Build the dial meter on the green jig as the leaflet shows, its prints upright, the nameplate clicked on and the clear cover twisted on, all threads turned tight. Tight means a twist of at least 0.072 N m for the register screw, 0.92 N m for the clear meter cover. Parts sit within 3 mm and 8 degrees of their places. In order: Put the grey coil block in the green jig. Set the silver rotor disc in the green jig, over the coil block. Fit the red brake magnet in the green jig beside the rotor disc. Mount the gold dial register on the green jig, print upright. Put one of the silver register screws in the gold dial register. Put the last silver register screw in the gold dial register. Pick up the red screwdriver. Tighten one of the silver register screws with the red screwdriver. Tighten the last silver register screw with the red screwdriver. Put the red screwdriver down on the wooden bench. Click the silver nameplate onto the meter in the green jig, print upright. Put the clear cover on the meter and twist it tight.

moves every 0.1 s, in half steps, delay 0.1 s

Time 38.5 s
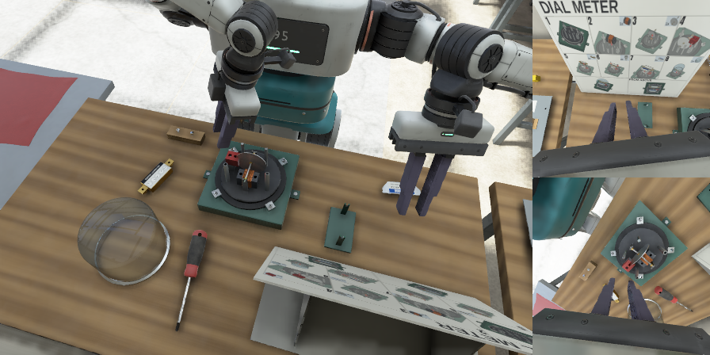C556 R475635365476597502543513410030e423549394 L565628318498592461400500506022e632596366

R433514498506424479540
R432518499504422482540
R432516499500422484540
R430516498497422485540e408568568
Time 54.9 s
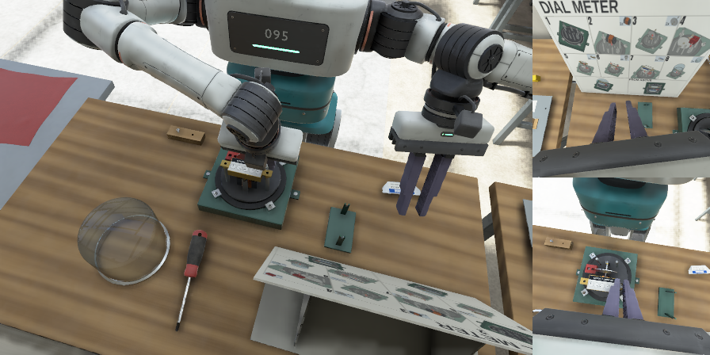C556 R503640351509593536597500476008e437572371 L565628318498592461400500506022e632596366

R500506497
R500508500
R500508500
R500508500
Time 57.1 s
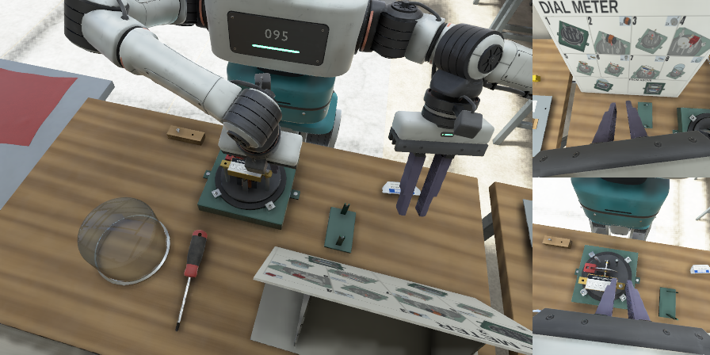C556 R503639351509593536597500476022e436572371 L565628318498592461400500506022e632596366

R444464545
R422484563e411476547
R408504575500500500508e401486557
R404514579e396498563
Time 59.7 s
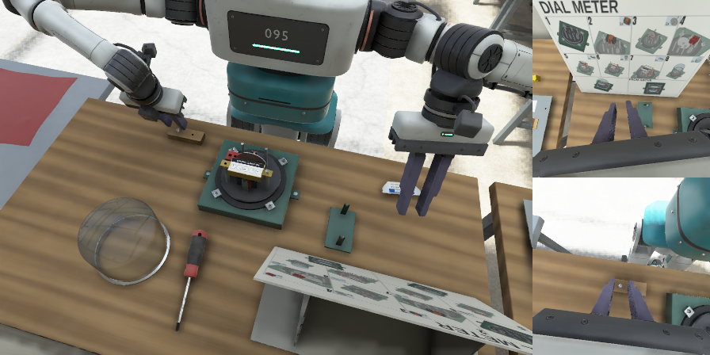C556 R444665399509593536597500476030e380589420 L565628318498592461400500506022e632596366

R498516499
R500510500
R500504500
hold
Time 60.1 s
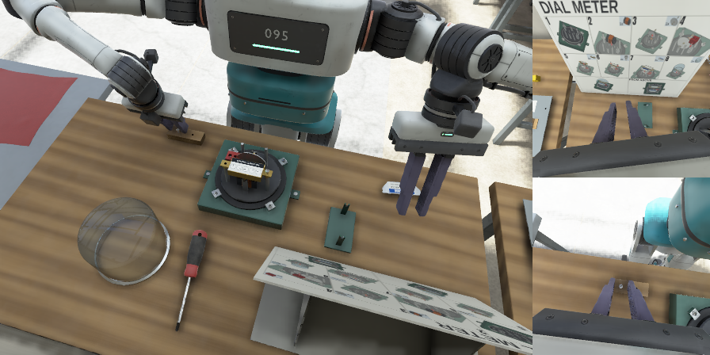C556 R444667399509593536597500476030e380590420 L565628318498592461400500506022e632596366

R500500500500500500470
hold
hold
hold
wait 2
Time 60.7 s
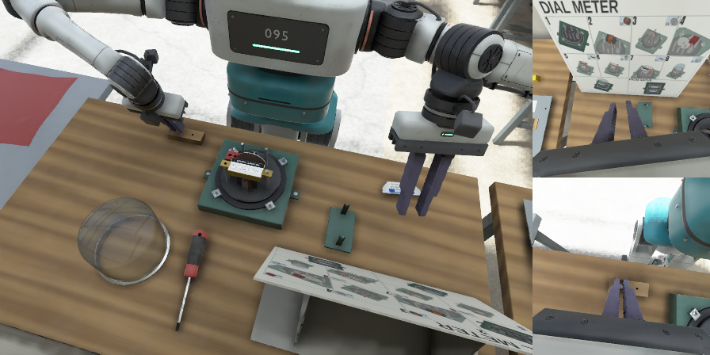C556 R444667399509593536597500476008e380590420 L565628318498592461400500506022e632596366

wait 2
R500482500
R504462495
R524450473e516466470
R545446446e536450432
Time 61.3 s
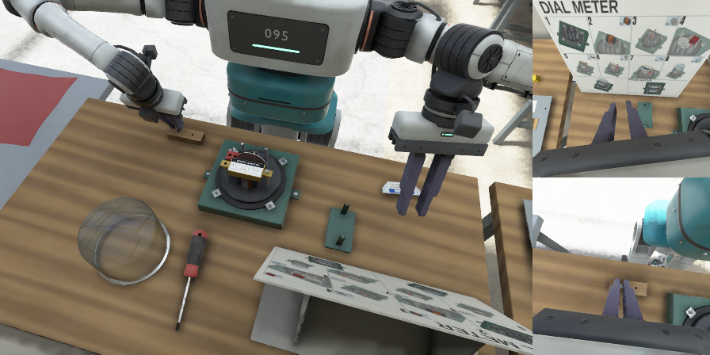C556 R445662398509593536597500475008e381586418 L565628318498592461400500506022e632596366

R563448427e550452412
R571452421e559460409
R573456418e567462415
R572456416
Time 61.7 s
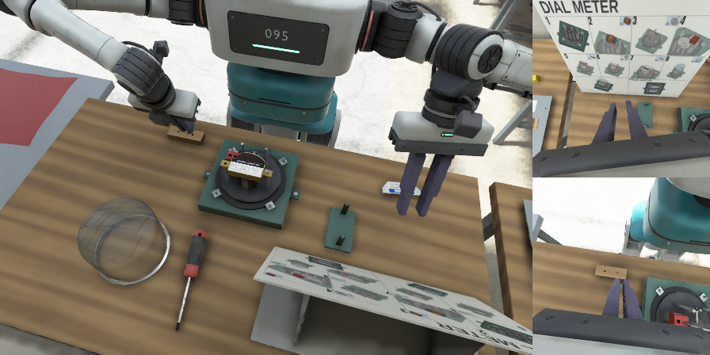C556 R459651382508593537597501476008e394576398 L565628318498592461400500506022e632596366

R572454416
R569456419
R562462429
R552470441
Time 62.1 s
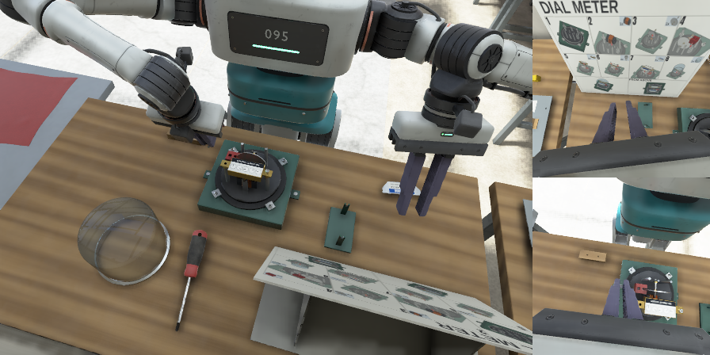C556 R474641365509593537597500476008e410572384 L565628318498592461400500506022e632596366

R534484461
R517500478
R506508492
R501510498
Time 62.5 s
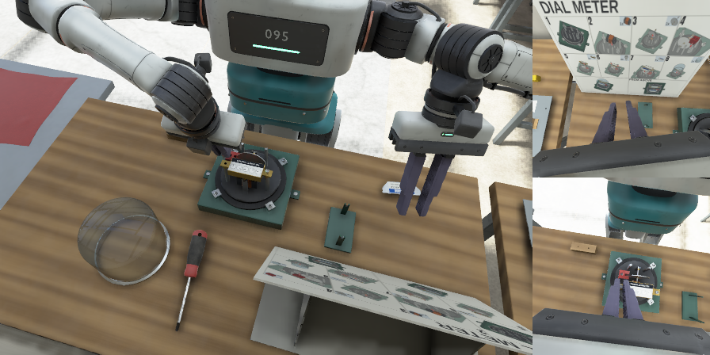C556 R480638357509593536597500476008e416572380 L565628318498592461400500506022e632596366

hold
hold
hold
hold
hold
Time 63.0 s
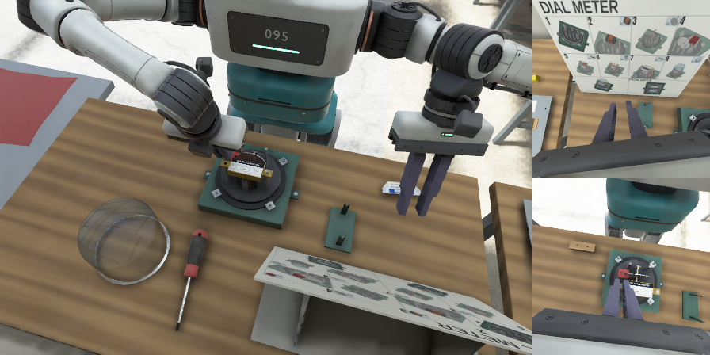C556 R480639357509593536597500476008e416572380 L565628318498592461400500506022e632596366

R500502500
R500504500
R500506500
R501506498
R501506498
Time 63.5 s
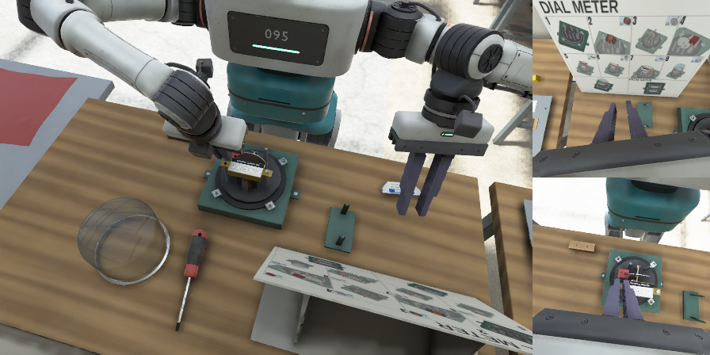C556 R481640357509593536597500476008e416572380 L565628318498592461400500506022e632596366

R500508500
R500508500
R498508499
R498508499
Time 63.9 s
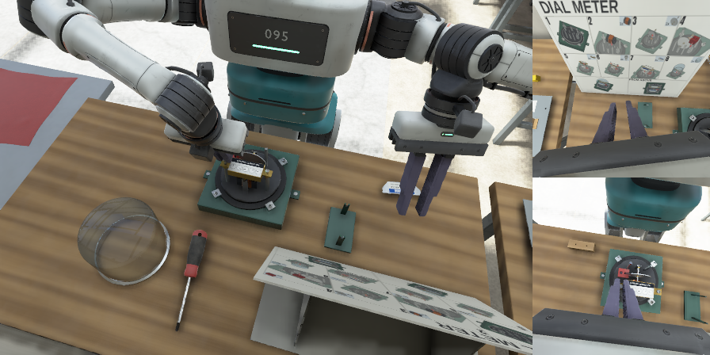C556 R481642357509593536597500476008e416573379 L565628318498592461400500506022e632596366

R500508500
R500508500
hold
hold
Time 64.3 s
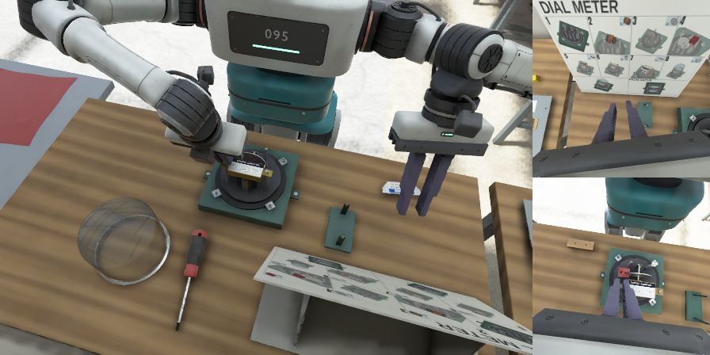C556 R480644357509593536597500476008e416574379 L565628318498592461400500506022e632596366

hold
R500498500500500500514
hold
hold
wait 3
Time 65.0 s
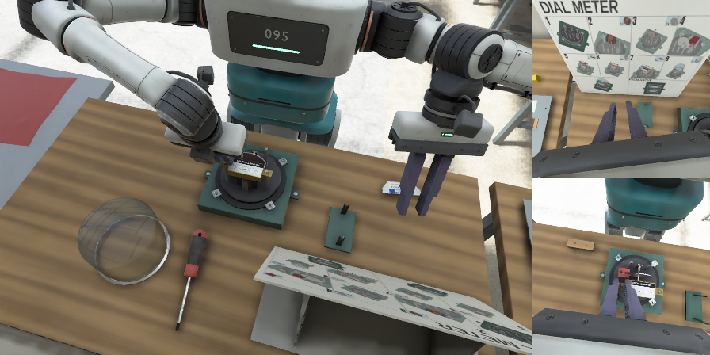C556 R480643357509593536597500476022e416574379 L565628318498592461400500506022e632596366

hold
hold
R497492490494500501500
R491488473486498502500
R479502433471496505500e500482510
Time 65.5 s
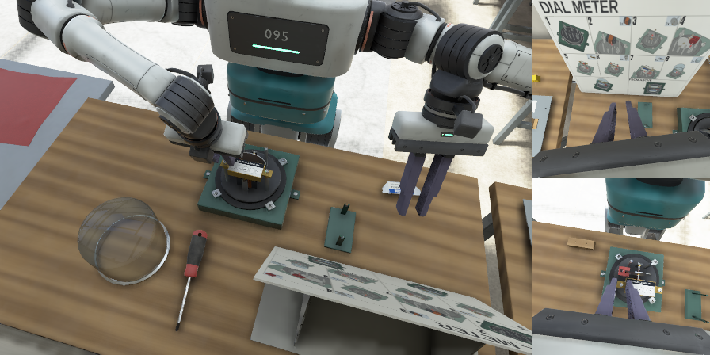C556 R480642354508594532597499476022e416572380 L565628318498592461400500506022e632596366

R469522394457494506534e499486507
R461532375451494507500
R459534368448494507500
R459532368446492511500
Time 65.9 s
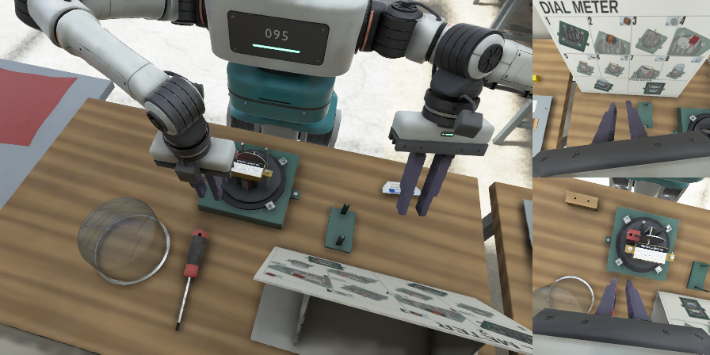C556 R472648329503600498598497481034e415572381 L565628318498592461400500506022e632596366

R461530372447492512500
R466530386451494510500
R472530406458494508500e498510496
R484532446472496506500
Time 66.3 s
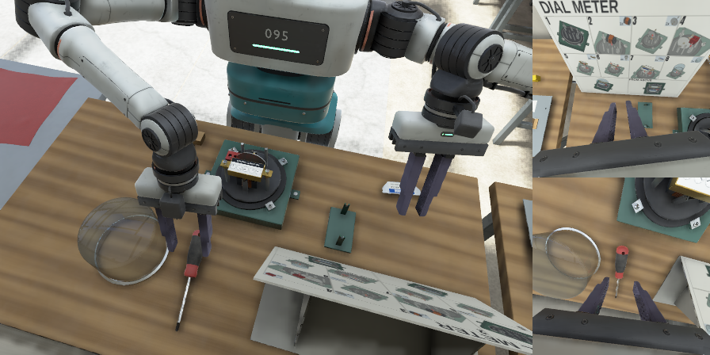C556 R464654305496593464599499487056e414574380 L565628318498592461400500506022e632596366

R496534482485498503500
R501526498
R499514502
R500506500
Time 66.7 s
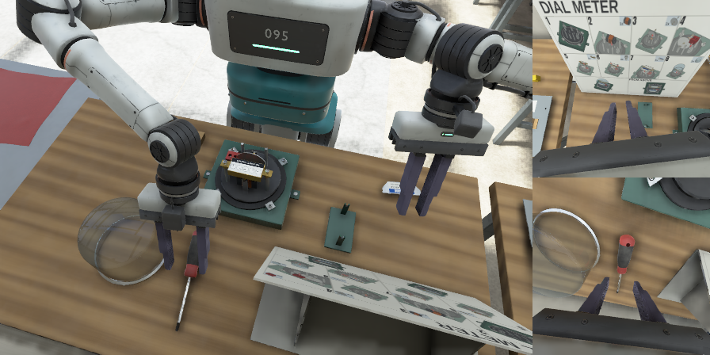C556 R464659302495591458599499488056e414576379 L565628318498592461400500506022e632596366

hold
hold
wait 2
R498514503
R496530505
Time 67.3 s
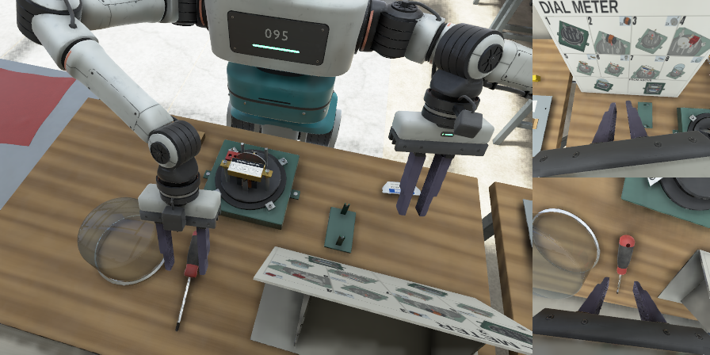C556 R464660302495591458599499488056e414576379 L565628318498592461400500506022e632596366

R498544503499502502500
R499546502
R502538501500500500500
R500526500
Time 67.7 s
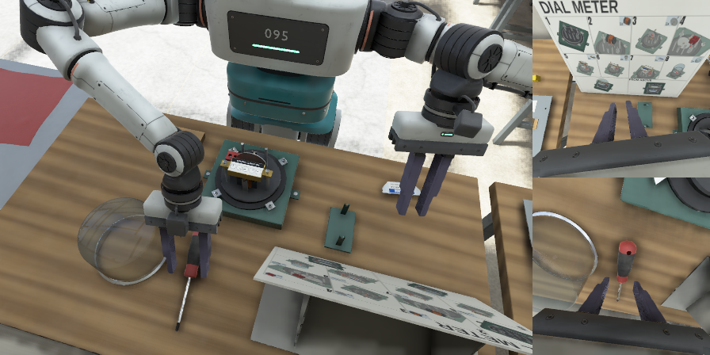C556 R463669303494591458599500487056e414580377 L565628318498592461400500506022e632596366

R500516500
R500510500
hold
hold
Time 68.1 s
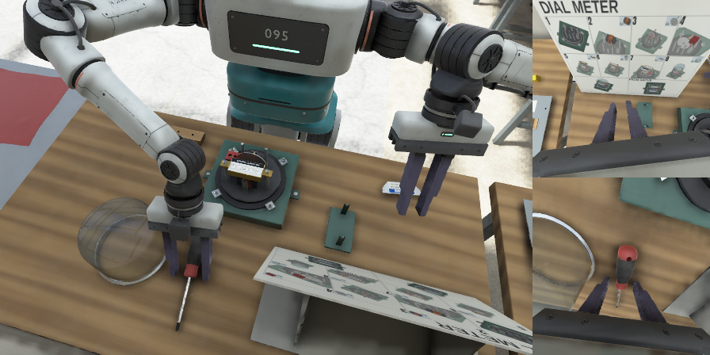C556 R463672303495591458599500487056e415582376 L565628318498592461400500506022e632596366

R499500502500500500460
R500500500500500500460
R500500500500500500460
hold
R500500500500500500463
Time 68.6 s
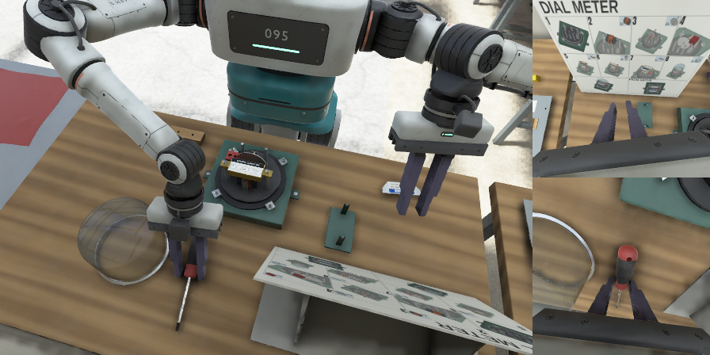C556 R464672303495591458599500487027e414582376 L565628318498592461400500506022e632596366

hold
hold
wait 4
R500480500
R500458500500502497500e497476510 L497500500500500500529
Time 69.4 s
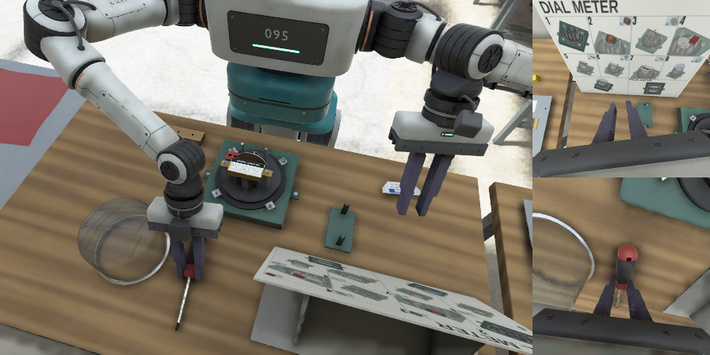C556 R463671303495591458599500487026e414581377 L565628318498592461400500506022e632596366

R504434501501514480500e480470525 L484494508503500500500
R509416502501528463500e461480536 L466488514506502499500
R511410512505536453500 L442480518508504499500e457470458
R519414525505538448500 L427476524510506497500e447446458
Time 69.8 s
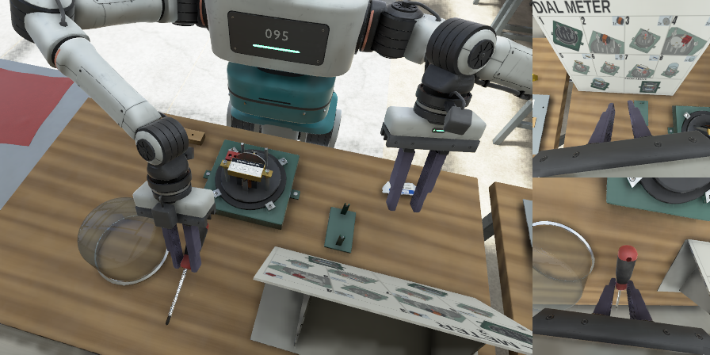C556 R465654304509591459592477469026e407576384 L558626321497594465400500507051e627593361

R528424545508538448500 L423474526511506496500e442432464
R537434563514538447500 L422472527512506497500e440432470
R540440572518536448500 L422472527511506499500e437434476
R542442576520536449500 L422474527511504499500e433444478
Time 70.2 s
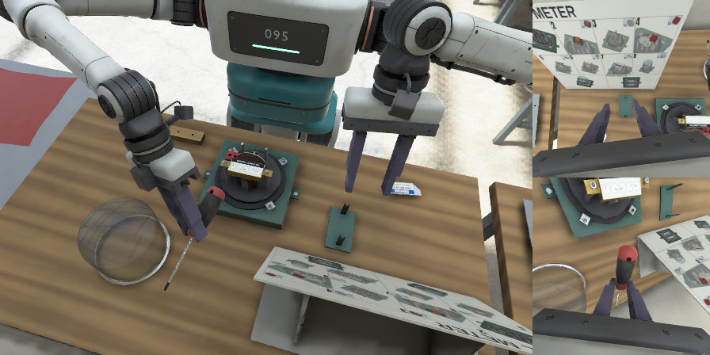C556 R472639316532586461565450443026e397575395 L541620327499596473401502512051e613578354

R543442578523536449500 L422474527511504499500e430446482
R542442579527534450500 L420474526511506499500e430448488
R542442579530530450500 L420472526513506500500e427458488
R542442579533528449500 L422474527513506500500
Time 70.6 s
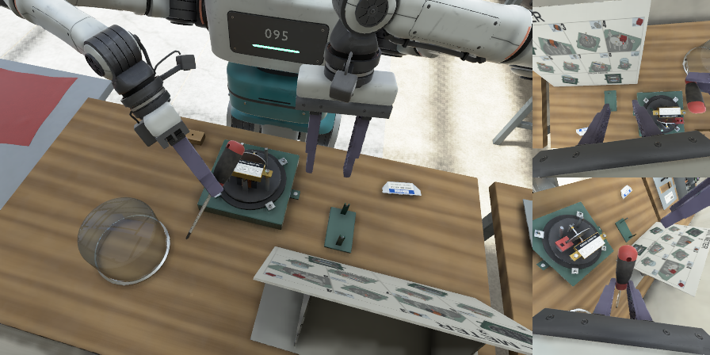C556 R481626334554577465526445420026e388577407 L524614333499598482401502516051e597567350

R540440578537528450500 L422474527510506500500
R540440578540526453500 L422474527510506500500e427460506
R540442578542524454500 L423472526511506499500e426460510
R538450574540522455500 L423472526511506499500e423476507
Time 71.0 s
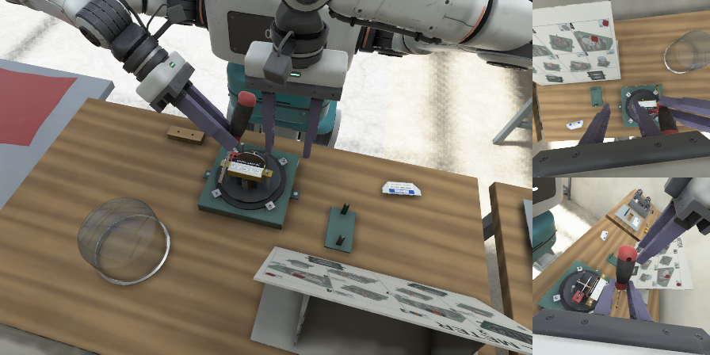C556 R490613351573563472491468406026e383580417 L507608338500600491402502520051e580560350

R528476555538516461500 L426476526512506502500
R517502534532512469500 L433478523510504500500
R509516515525508479500 L448482517507504501500
R503518505516504487500 L464488513504502501500
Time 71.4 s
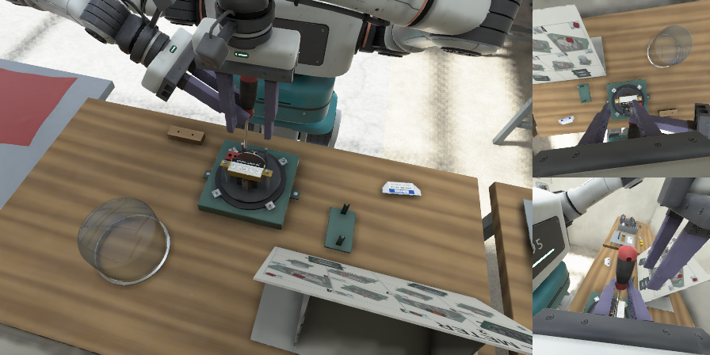C556 R494611359583550477476495403026e380585422 L493603344500600499403501524051e564558352

R503514500508502493500 L479492507
R502508501504500498500 L489496501502500501500e491490508
R500504500501500498500 L496498502
hold
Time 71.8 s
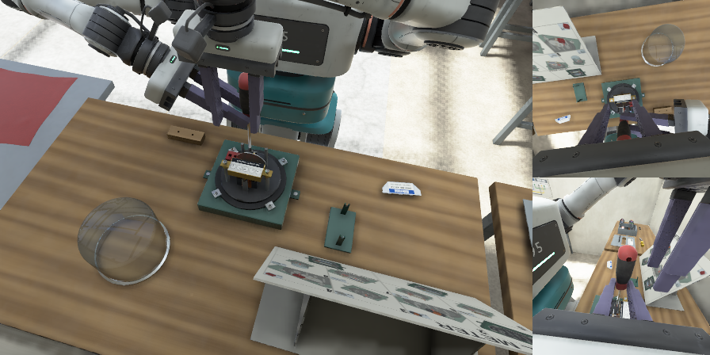C556 R495613359585548479475500403026e380587422 L489602345500600500403500524051e561556353

R500500500 L500500500
hold
hold
L505500517
L511500534
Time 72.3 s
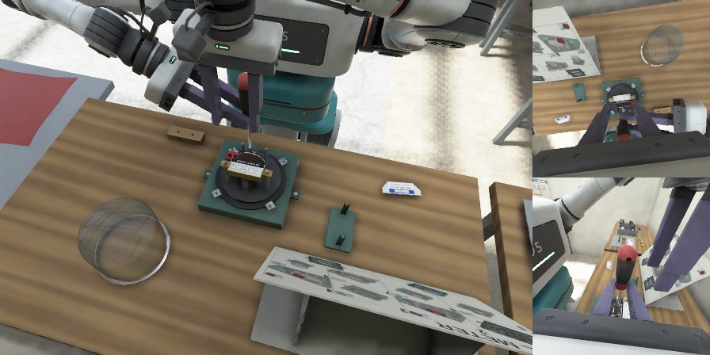C556 R495613359585548479475500403026e380587422 L489602345500600500403500524051e562556353

L516500551
L517500559500502500500
L513500548
L508500532
